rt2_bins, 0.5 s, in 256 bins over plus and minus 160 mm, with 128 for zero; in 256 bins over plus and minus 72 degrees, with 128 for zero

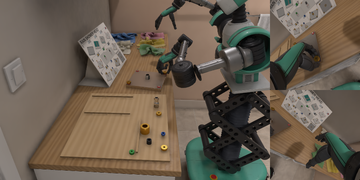R 400 -329 238, 0 0 -100, 100 0 0, 96, tips 15 -12 123, 21 106 124, 4 106 125, -13 107 122, -28 104 102. L 404 -91 36, 0 -1 -100, -100 0 0, 23, tips 15 -28 124, 24 -69 125, 6 -64 125, -10 -40 66, -21 -39 60. Base. Camera 447 1185 625, 10 -87 -49, -100 -9 -3

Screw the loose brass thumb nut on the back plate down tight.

0 128 128 128 128 128 128 0 128 128 128 128 128 128 128 128 128 128 128 128 128 128 128 128 129 127 129 127 27 255 130 103 118 126 142 124 127 138 123 128 128 124 129 127 124 128 128 128
